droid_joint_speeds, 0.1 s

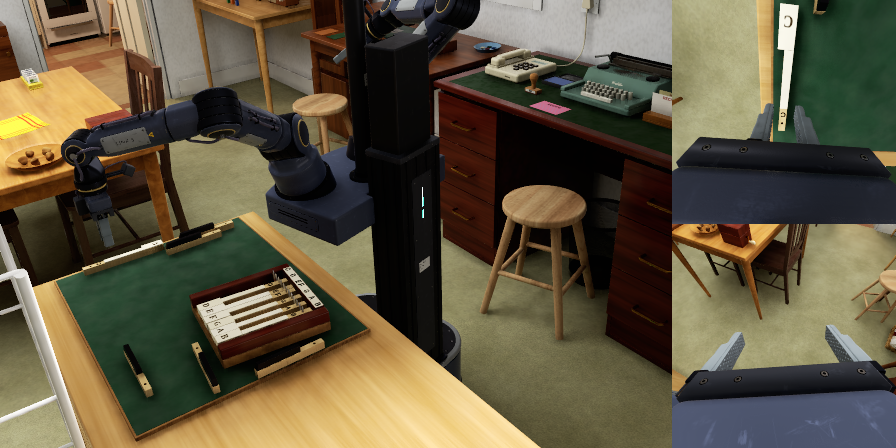R joints 13 -44 -14 137 13 37 119, 297 -308 247, 80 14 -59, 24 -97 9, 110. L joints -58 -41 -96 81 -56 79 32, 173 669 83, 0 0 -100, -96 29 0, 27. Torso joints 460. Base. Camera -1220 1289 844, 63 -61 -48, -73 -68 -9

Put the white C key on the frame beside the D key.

[0.00, 0.00, 0.01, 0.00, 0.00, 0.00, 0.00, 0.00, -0.05, -0.08, -0.09, 0.01, -0.07, -0.08, 0.01, 0.75, -0.001, 0.000, 0.000, 0.00]
